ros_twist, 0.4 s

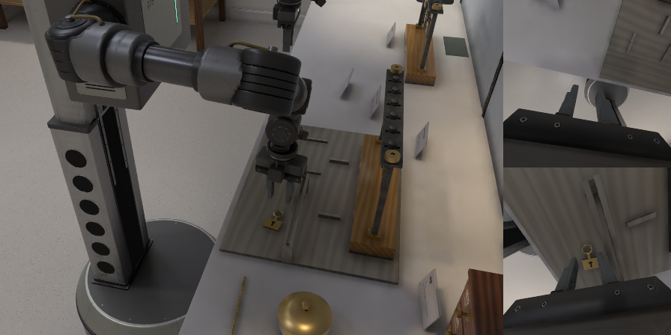R 445 -142 817, 0 0 -100, 99 -16 0, 35. L 374 329 982, 0 0 -100, -1 -100 0, 33. Base. Camera 578 -1038 1647, -17 75 -64, 97 23 1

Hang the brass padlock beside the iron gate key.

right_twist: {linear: {x: 0.001, y: 0.001, z: -0.027}, angular: {x: 0.00, y: 0.00, z: 0.00}}
right_gripper: {position: 0.035}
left_twist: {linear: {x: 0.000, y: 0.000, z: 0.000}, angular: {x: 0.00, y: 0.00, z: 0.00}}
left_gripper: {position: 0.033}
cmd_vel: {linear: {x: 0.000, y: 0.000}, angular: {z: 0.000}}
